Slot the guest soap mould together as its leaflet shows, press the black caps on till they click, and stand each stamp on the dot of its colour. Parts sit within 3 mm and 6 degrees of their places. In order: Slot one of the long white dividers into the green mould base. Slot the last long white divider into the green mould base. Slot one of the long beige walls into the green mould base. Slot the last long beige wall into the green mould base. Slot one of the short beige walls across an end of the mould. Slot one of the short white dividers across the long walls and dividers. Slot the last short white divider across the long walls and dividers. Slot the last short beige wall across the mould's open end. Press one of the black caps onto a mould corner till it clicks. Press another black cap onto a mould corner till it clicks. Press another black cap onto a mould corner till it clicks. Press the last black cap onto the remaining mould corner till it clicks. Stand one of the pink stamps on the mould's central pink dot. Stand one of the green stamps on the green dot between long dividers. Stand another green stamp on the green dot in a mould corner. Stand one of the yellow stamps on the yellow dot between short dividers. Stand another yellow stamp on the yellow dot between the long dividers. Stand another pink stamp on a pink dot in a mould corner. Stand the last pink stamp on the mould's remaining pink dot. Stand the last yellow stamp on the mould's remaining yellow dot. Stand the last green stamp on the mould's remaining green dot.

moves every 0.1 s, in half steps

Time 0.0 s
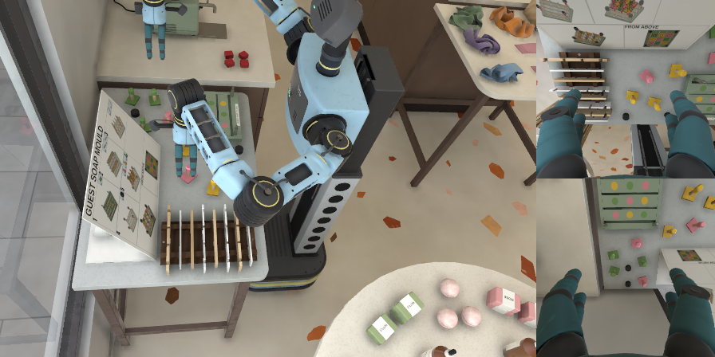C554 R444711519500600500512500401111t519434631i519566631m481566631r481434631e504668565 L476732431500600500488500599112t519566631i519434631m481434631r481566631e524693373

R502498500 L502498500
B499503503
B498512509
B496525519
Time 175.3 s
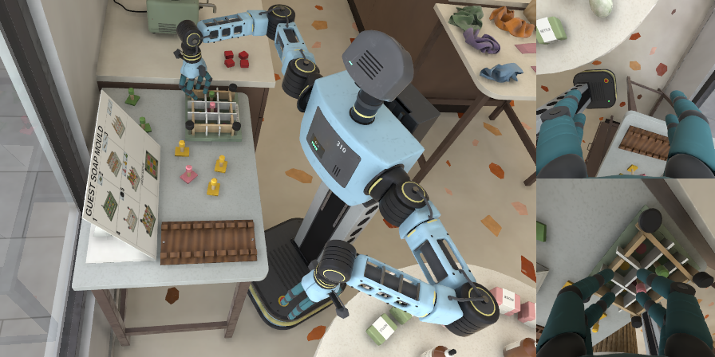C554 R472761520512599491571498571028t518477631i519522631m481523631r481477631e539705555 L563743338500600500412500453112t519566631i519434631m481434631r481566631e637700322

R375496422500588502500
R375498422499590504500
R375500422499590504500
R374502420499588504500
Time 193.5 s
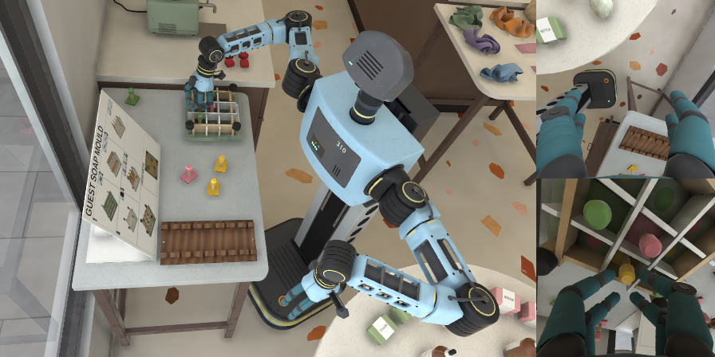C554 R474771516480596482562498422029t519478631i519524631m481515631r481483631e555708556 L563743338500600500412500453112t519566631i519434631m481434631r481566631e637700322

Rt500500501i500498500m500507500
R502488498
R503468496
R508452477500492500500t500498500i500501500m500503500r500497500
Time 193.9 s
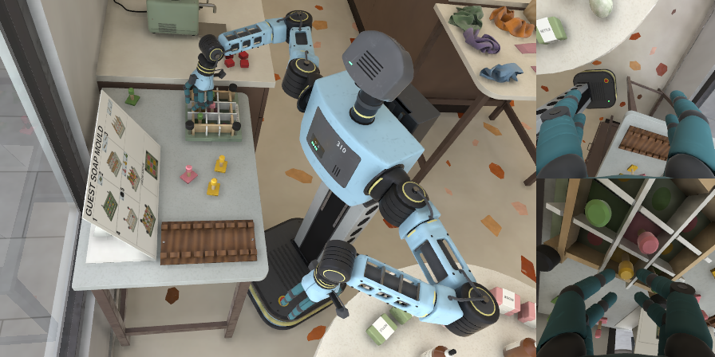C554 R474769516480596482562498422026t519479631i519521631m481520631r481480631e555708556 L563743338500600500412500453112t519566631i519434631m481434631r481566631e637700322

R519450444500476500500t500498500e488498500
R529460410500456500500e470498499
R535474388500438500500e456504499
R536484380500424502500
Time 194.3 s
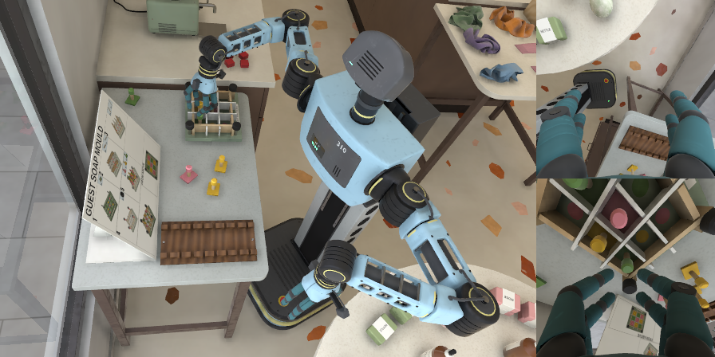C554 R479762501485597479580499440029t519477631i519523631m481522631r481477631e551708556 L564743338500600500412500453112t519566631i519434631m481434631r481566631e637700322

R536492380500418502500
R538494385498416500500
R535496388498416500500
R535496390498416500500
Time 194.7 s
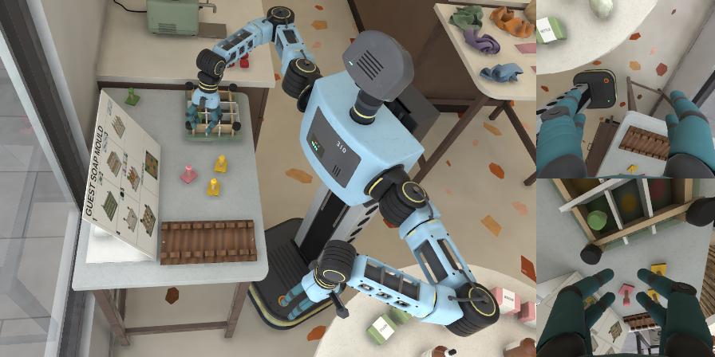C554 R484761482496597474598499482029t519477631i519523631m481523631r481477631e539706555 L563743338500600500412500453112t519566631i519434631m481434631r481566631e637700322

R534496392498416502500
R535496390498414502500
R535496388498414500500
R536496384498416500500
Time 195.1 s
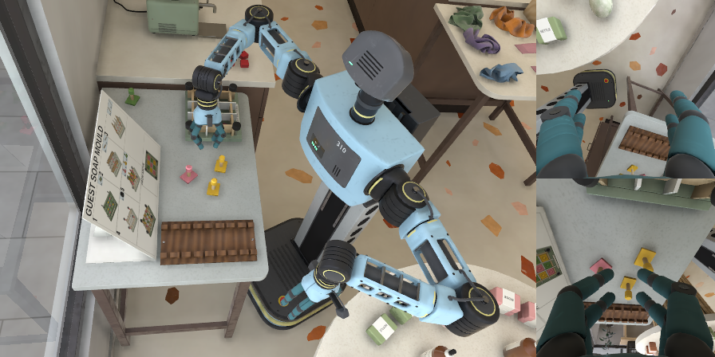C554 R490761464508596475595500530029t519477631i519523631m481523631r481477631e521704548 L563743338500600500412500453112t519566631i519434631m481434631r481566631e637700322

R538498381498418500500
R538506385498424500500
R534514394496434499500e403486401 Le500502500
R526524417496450499500
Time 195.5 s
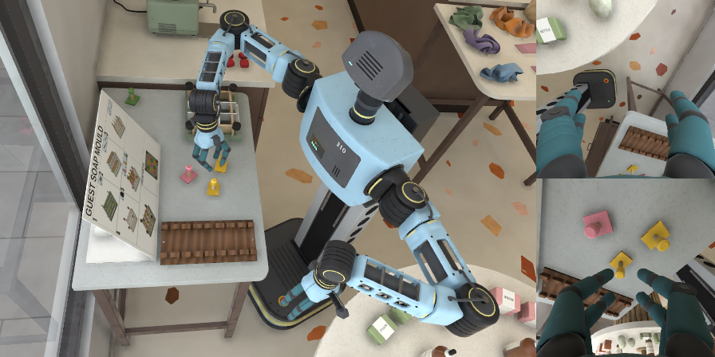C554 R495762446518596480575499566029t519477631i519523631m481523631r481477631e502702533 L563743338500600500412500453112t519566631i519434631m481434631r481566631e637700322

R517532448
R510530475
R505520493
hold
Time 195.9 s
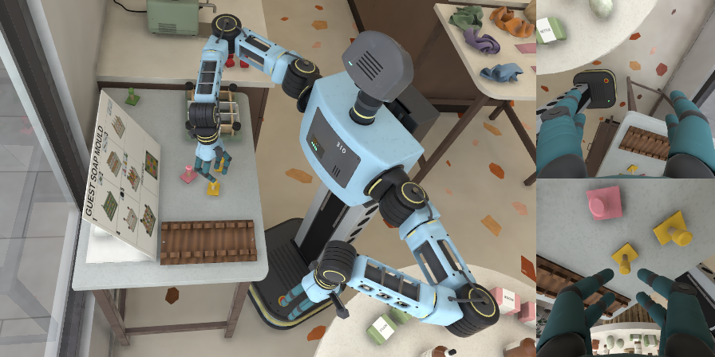C554 R497766441520596481569500572029t519477631i519523631m481523631r481477631e496702526 L564743338500600500412500453112t519566631i519434631m481434631r481566631e638700322

hold
hold
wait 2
R507512495
R514526488
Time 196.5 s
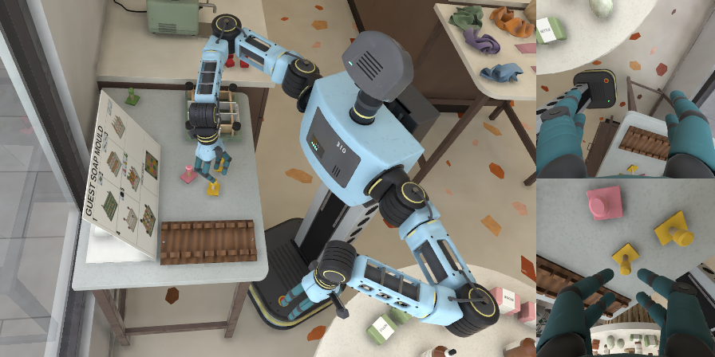C554 R497767441520596481569500572029t519477631i519523631m481523631r481477631e496702526 L564743338500600500412500453112t519566631i519434631m481434631r481566631e638700322

R519536485
R519540485
R514534488
R512528492t500505500i500496500m500495500r500504500
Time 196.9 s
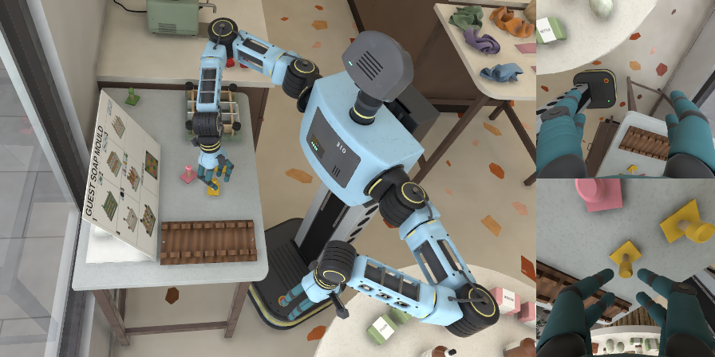C554 R500773438520596481569500572029t519477631i519523631m481523631r481477631e494703523 L563743338500600500412500453112t519566631i519434631m481434631r481566631e638700322

R507518495
R504510499t500505500m500495500
Rt500505500i500496500m500495500r500504500
R502502500t500505500i500496500m500495500r500504500
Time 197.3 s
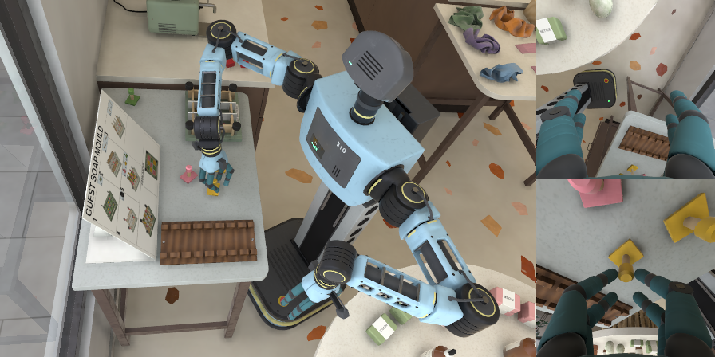C554 R500776437520596481569500572020t519483631i519519631m481517631r481481631e494704522 L564743338500600500412500453112t519566631i519434631m481434631r481566631e638700322

Rt500505500m500495500r500504500
Rt500500499i500501500m500495500r500504500
R502500502t500500499m500495500r500504500
Rm500495500r500504500
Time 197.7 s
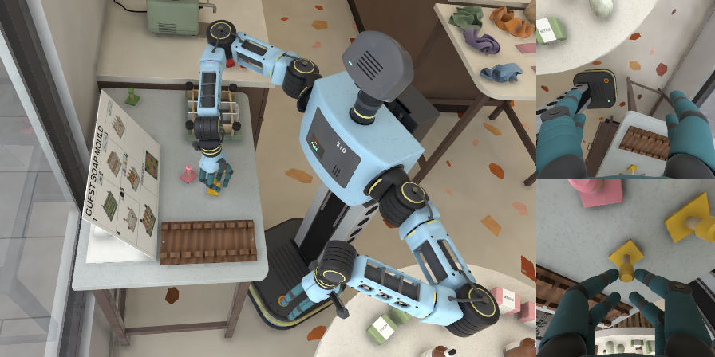C554 R500776437520596481569500572018t519484631i519519631m481512631r481486631e494704522 L564743338500600500412500453112t519566631i519434631m481434631r481566631e638700322

Rm500495500r500504500
Rm500495500r500504500
Rm500495500r500504500
Rr500501500
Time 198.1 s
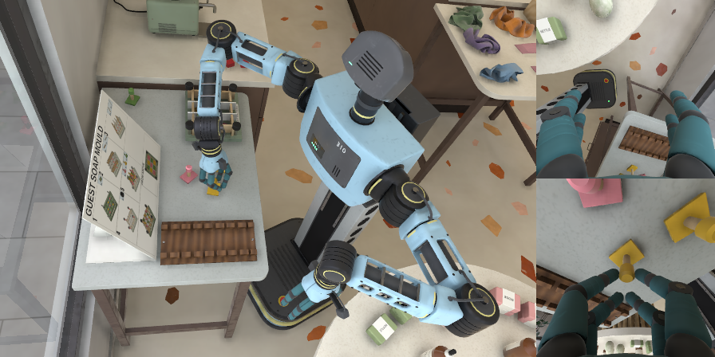C554 R500776437520596481569500572018t519485631i519519631m481506631r481490631e494704522 L564743338500600500412500453112t519566631i519434631m481434631r481566631e638700322

Rt500504499i500493498m500494497r500505498
Rt500509497i500486495m500488493r500512494
Rt500512495i500480493m500483490r500517491
Ri500482493
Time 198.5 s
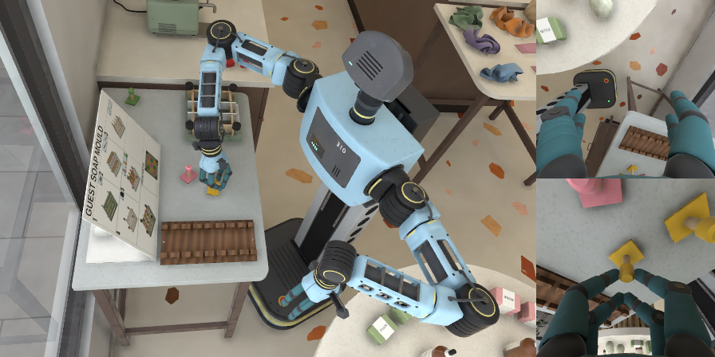C554 R500776437520596481569500572014t519487630i519517630m481503630r481492630e494704522 L564743338500600500412500453112t519566631i519434631m481434631r481566631e638700322

R502488502t500512495i500482493r500517492
R502466502r500516492
R501440516
R498416536500496500500
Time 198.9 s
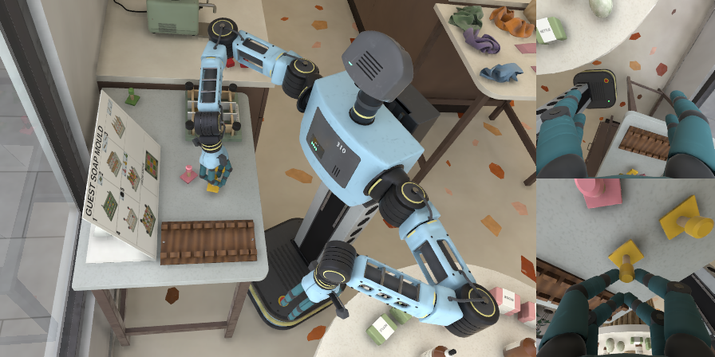C554 R500770438520596481569500572014t519487630i519517630m481503630r481492630e495703523 L563743338500600500412500453112t519566631i519434631m481434631r481566631e638700322

R496412570500494500500
R492422606502490500500
R489444636502488500500
R486464654502486498500
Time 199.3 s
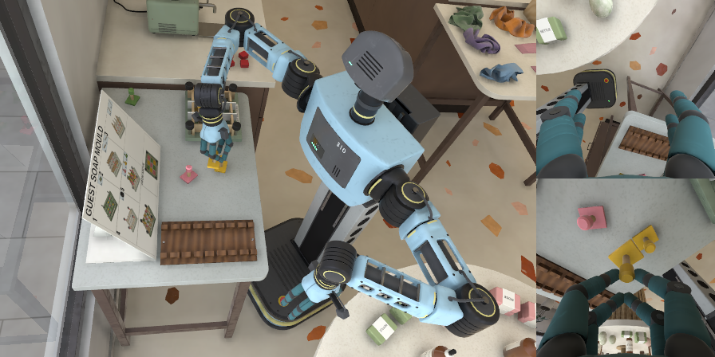C554 R499758455520596481566501576014t519487630i519517630m481503630r481492630e505702537 L564743338500600500412500453112t519566631i519434631m481434631r481566631e638700322

R485478660502484498500e630524593
R487484662502484498500
R487486662502486498500
R489488660502486498500
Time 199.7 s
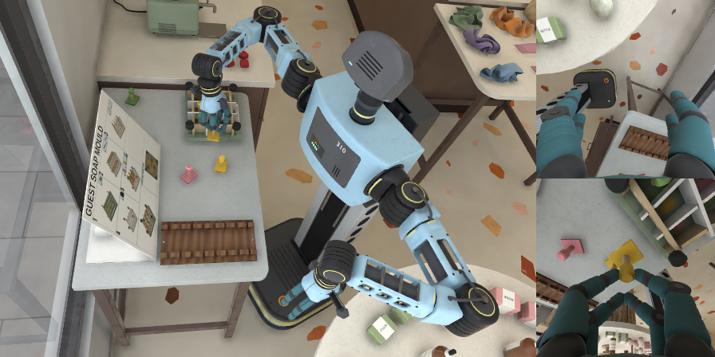C554 R496755481522596483559501580014t519487630i519517630m481503630r481492630e527706551 L563743338500600500412500453112t519566631i519434631m481434631r481566631e637700322

R489496650502488498500e603520529
R490510632502490500500e584516518
R494526598502492500500e559514510
R498536560
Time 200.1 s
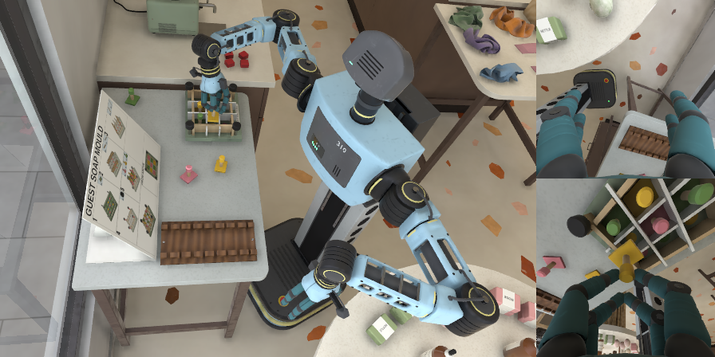C554 R494757502523596483555501583014t519487630i519517630m481503630r481492630e543709555 L564743338500600500412500453112t519566631i519434631m481434631r481566631e637700322

R499532528
R500522510
hold
R502502500502500500500
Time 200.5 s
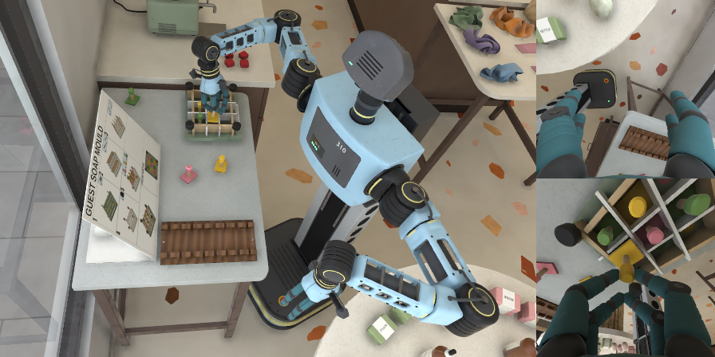C554 R494760504523596485554500584014t519487630i519517630m481503630r481492630e545709555 L563743338500600500412500453112t519566631i519434631m481434631r481566631e637700322

hold
hold
hold
R502500500502498500500
R502502498504492499500
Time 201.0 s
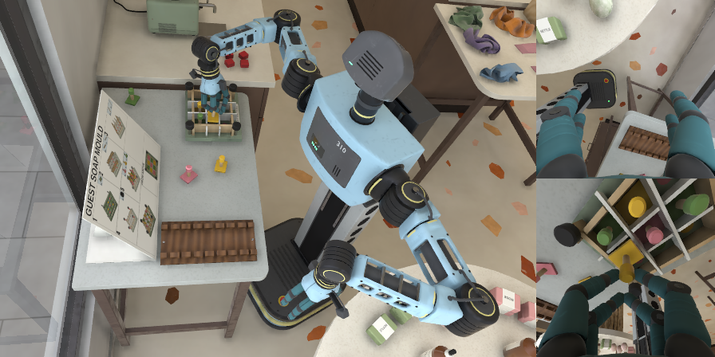C554 R494760504523596486554499584014t519487630i519517630m481503630r481492630e544709555 L563743338500600500412500453112t519566631i519434631m481434631r481566631e637700322

R502504498504490499500
R502506498
R502508500
R502508500
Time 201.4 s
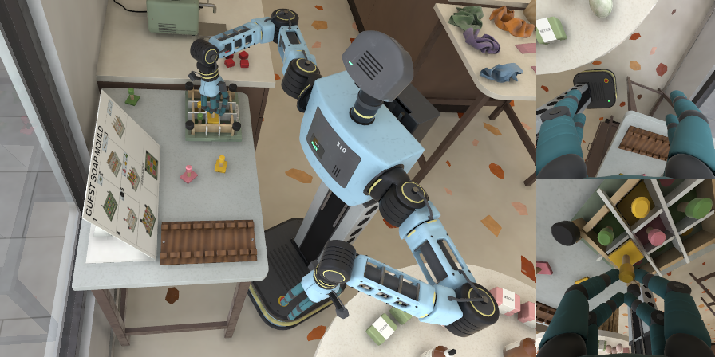C554 R494762503524596488551498586014t519487630i519517630m481503630r481492630e543708555 L563743338500600500412500453112t519566631i519434631m481434631r481566631e637700322

R502510500
R502512500
R502514500
R502514500
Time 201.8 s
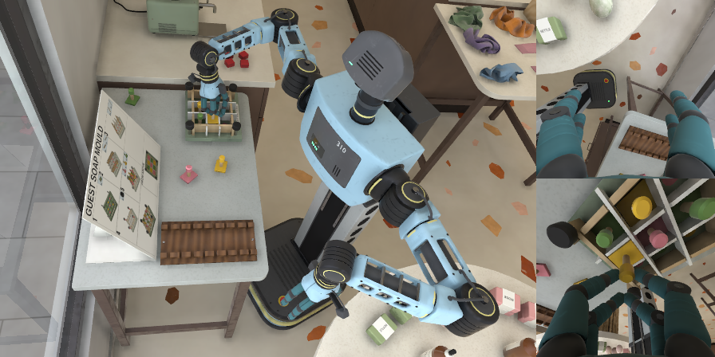C554 R494764503525596488551498586014t519487630i519517630m481503630r481492630e542708555 L563743338500600500412500453112t519566631i519434631m481434631r481566631e637700322

R502514500
R502512500
R502512502
R502512502
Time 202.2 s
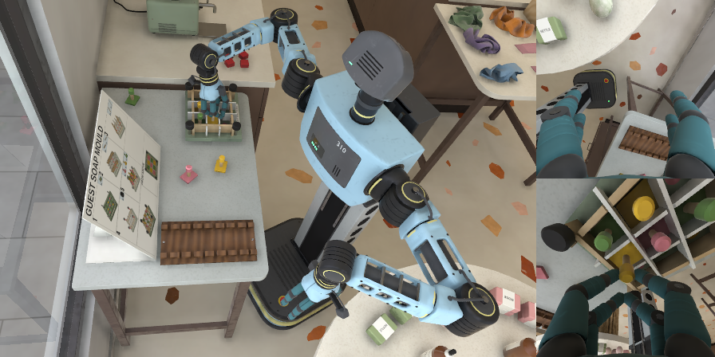C554 R494766503524596488551498586014t519487630i519517630m481503630r481492630e542707555 L563743338500600500412500453112t519566631i519434631m481434631r481566631e637700322

R502514500
R502514500
R504514501
R504514501
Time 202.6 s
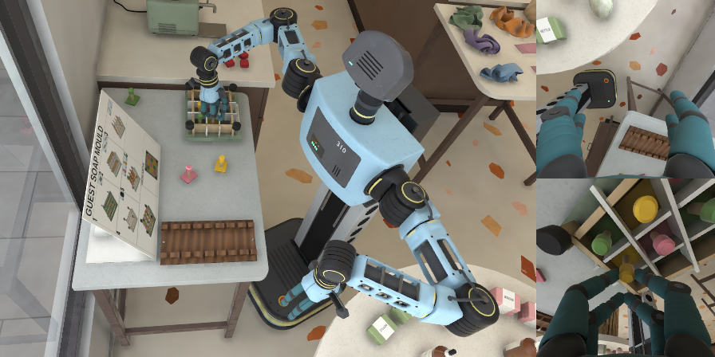C554 R494769503525596488551498586014t519487630i519517630m481503630r481492630e542707555 L563743338500600500412500453112t519566631i519434631m481434631r481566631e637700322

R502514500
R502514500
R502510500
R502506500
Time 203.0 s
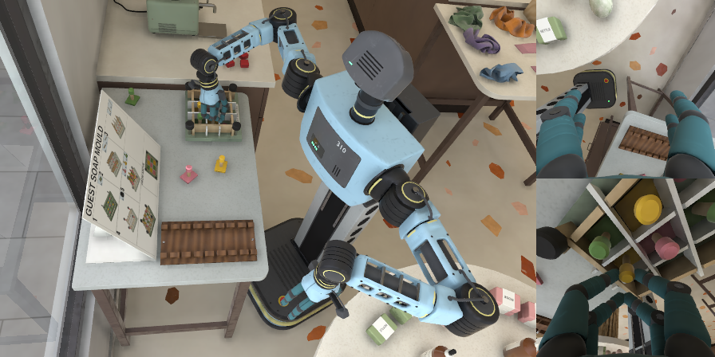C554 R494771503524596488551498586014t519487630i519517630m481503630r481492630e542707555 L563743338500600500412500453112t519566631i519434631m481434631r481566631e637700322

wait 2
Rt500508497i500486494m500488493r500512494
R502498500t500503499i500495498m500496498r500504498
Rt500499500i500501500m500501500r500499500
Rt500497500i500503500m500503500r500497500
Rt500495500i500505500m500505500r500495500
Rt500493500i500506500m500514500r500491500
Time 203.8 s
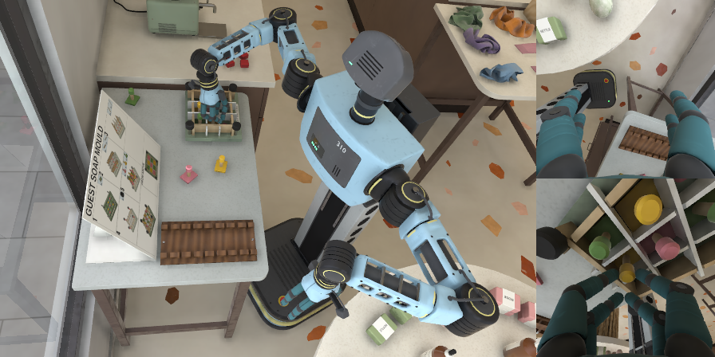C554 R494771503524596488551498586022t519483630i519521631m481507630r481488630e542707555 L563743338500600500412500453112t519566631i519434631m481434631r481566631e637700322

Rt500495501i500504501m500514501r500491501
Rt500498501i500499500r500493501
R502486500r500496501
R502466500i500497500e506506501
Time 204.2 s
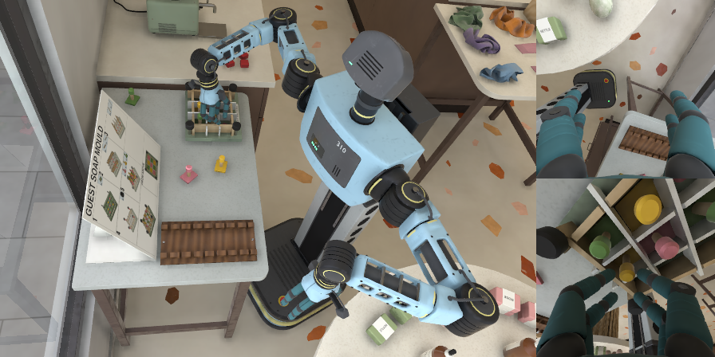C554 R494770503524596488551498586026t519479631i519522631m481519631r481481631e542707555 L563743338500600500412500453112t519566631i519434631m481434631r481566631e637700322

R495446481500508500500t500498500i500500501m500503500r500497500e488510496
R482438450498522498500i500501500m500503500r500497500
R470448414495542495500i500501500
R460466388493560493500
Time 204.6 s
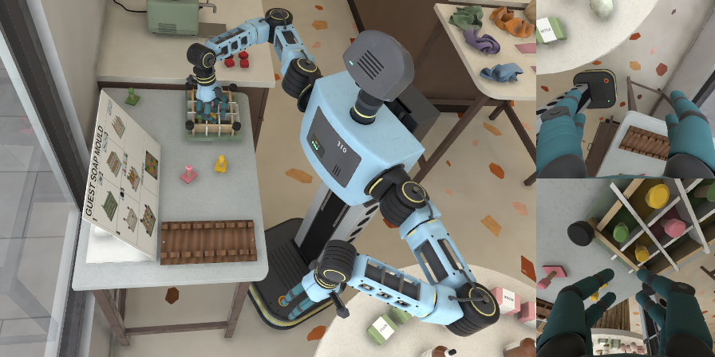C554 R491761495523596484562498578029t519478631i519523631m481522631r481478631e537708554 L564743338500600500412500453112t519566631i519434631m481434631r481566631e637700322

R456482375489574492500
R455492371489582494500
R457498371487586496500
R457502369486586498500
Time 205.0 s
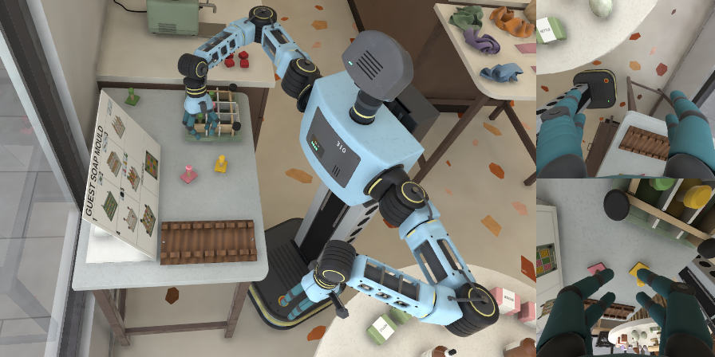C554 R483760473516594470590498543029t519477631i519523631m481522631r481478631e524705550 L563743338500600500412500453112t519566631i519434631m481434631r481566631e637700322

R460508376486578500500
R464516387486566500500
R472526414490548500500
R483534446492528501500
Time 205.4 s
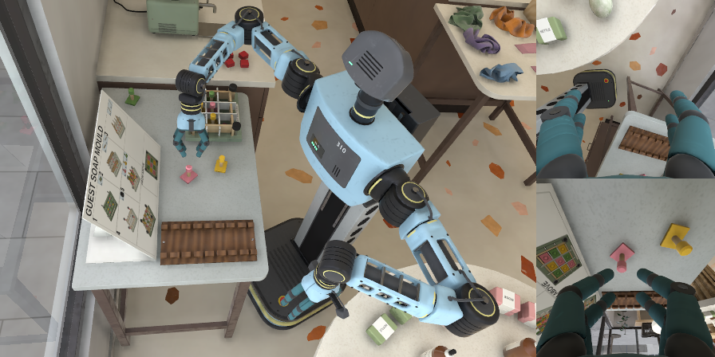C554 R477763456505592461600499510029t519477631i519523631m481522631r481478631e513703544 L563743338500600500412500453112t519566631i519434631m481434631r481566631e637700322

R492532474
hold
hold
hold
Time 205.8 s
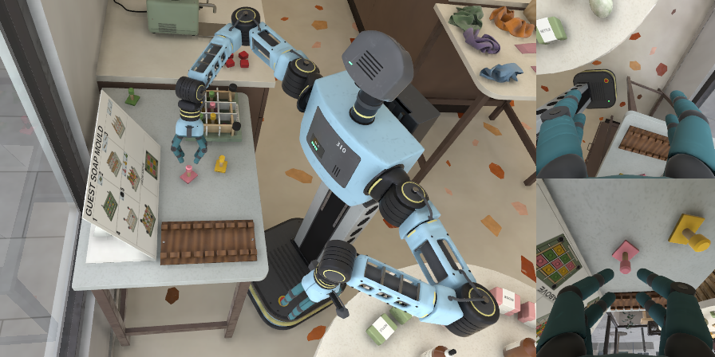C554 R476766454503591459600500506029t519477631i519523631m481522631r481478631e511703542 L564743338500600500412500453112t519566631i519434631m481434631r481566631e638700322

hold
R502512490500502502500
R504526478
R503536470
R503540470500502500500
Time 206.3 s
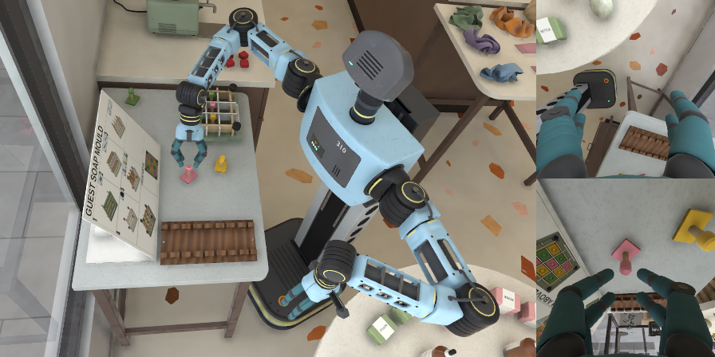C554 R476769451502591459600500506029t519477631i519523631m481522631r481478631e509703540 L564743338500600500412500453112t519566631i519434631m481434631r481566631e638700322

R504534476
R503526482t500505500i500495500m500495500r500505500
R504518490
Rt500505500i500495500
